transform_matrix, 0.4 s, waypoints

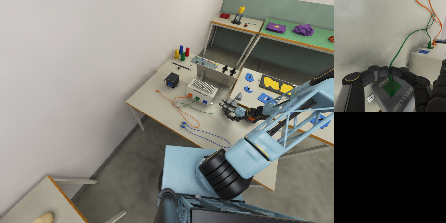R 590 -280 49, 38 54 -75, 48 58 66, 0, tips 0 -14 159, 30 127 155, 0 7 163, -30 125 156. Base. Camera 9 209 933, 53 5 -85, 9 -100 0
matrix: -0.790 0.480 0.382 0.590 0.612 0.577 0.541 -0.280 0.040 0.661 -0.749 0.049; gripper: 0.000; thumb: 0.000 -0.014 0.159; index: 0.030 0.127 0.155; middle: 0.000 0.007 0.163; ring: -0.030 0.125 0.156
base: 0.000 0.000 0.000

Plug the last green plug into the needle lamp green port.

matrix: -0.788 0.481 0.385 0.597 0.615 0.577 0.538 -0.285 0.037 0.660 -0.750 0.049; thumb: 0.000 -0.004 0.153; middle: 0.000 -0.011 0.151
